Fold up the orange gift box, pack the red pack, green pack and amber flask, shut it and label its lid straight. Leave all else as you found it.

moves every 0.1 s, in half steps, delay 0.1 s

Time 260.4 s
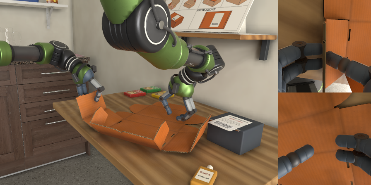C515 R531573443488599510576516437028t500477630i512522630m488522630e496497364 L459566459544590498577462448000t500506629i512490631m488492630e378507396

L484496522500506500500
L475496538500510500500
L469496548500514500500
L466496556500516500500
L464498557500518500500
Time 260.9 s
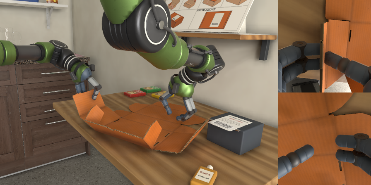C515 R531573443488599510576516437028t500477630i512522630m488522630e496497364 L456566465544590496574462444000t500506629i512491630m488492630e380507399

L464498557500516500500
L467498553500516500500
L470498547500514500500
L475498538501512502500
L482498525
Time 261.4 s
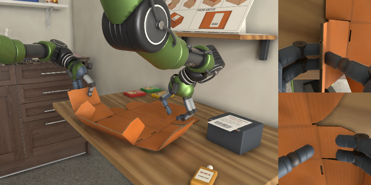C515 R531573443488599510576516437028t500477630i512522630m488522630e496497364 L450566475543590491567461437000t500506629i512491630m488492630e384507410

hold
L496498505500502500500
hold
L499498498
hold
Lt500489493i500512493m500509494
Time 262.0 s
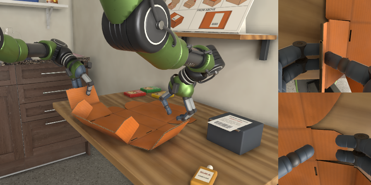C515 R531573443488599510576516437028t500477630i512522630m488522630e496497364 L448566478543590490566461435000t500506629i512491630m488492630e385506414

hold
R498482483502500499500
R494452454503502496500
R491424423504502495500
R490410404506504495500
R488420391
R485442381502502499500
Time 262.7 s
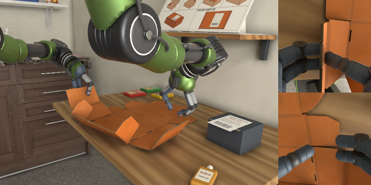C515 R530564435490599512576515437028t500477630i512522630m488522630e489502355 L448566478543590490566461435000t500506629i512491630m488492630e385506414

R484472378497502504500
R481500381494500505500
R479528403494500505500
R475552439
R474572475
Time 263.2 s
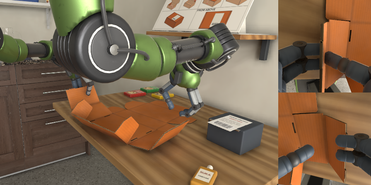C515 R527559413489599512575516436028t500477630i512522630m488522630e479506341 L448566478543590490566461435000t500506629i512491630m488492630e385506414

R473584500
R472584515
R469576523
R467546524
R473506521503500496500
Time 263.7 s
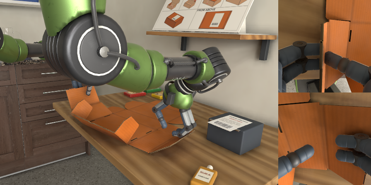C515 R522574411488599510575516436028t500477630i512522630m488522630e477507340 L448566478543590490566462435000t500506629i512491630m488492630e385506414

R473470518508500494500 L499498498
R472446519511500490500 Lt500490494
R466436525515500490500
R460432532518500491500
R452436538519500490500
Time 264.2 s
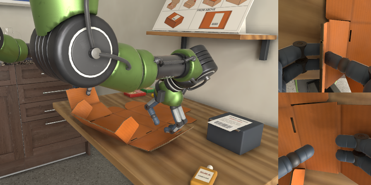C515 R517570416492599514576515436028t500477630i512522630m488522630e473507337 L448566478543590490566461435000t500506629i512491630m488492630e385506414

R445442542520500492500
R439450548520498492500
R436458549519498493500
R448446543518498495500
R475416526
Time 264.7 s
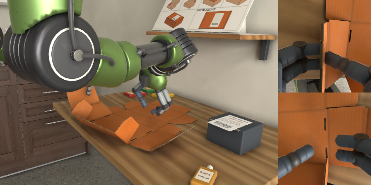C515 R507559425498596527577518439028t500477630i512522630m488522630e467507332 L448566478543590490566461435000t500506629i512491630m488492630e385506414

R517404516505500502500
R562422515497500506500
R600456522489500508500
R626488529481500512500
R616500527482500509500
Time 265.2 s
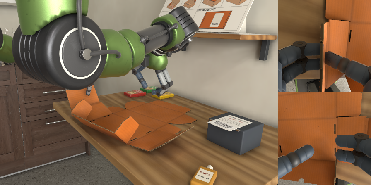C515 R510546430497596529577521440028t500477630i512522630m488522630e471507337 L448566478543590490566461435000t500506629i512491630m488492630e385506414

R579504517
R539500505
hold
hold
hold
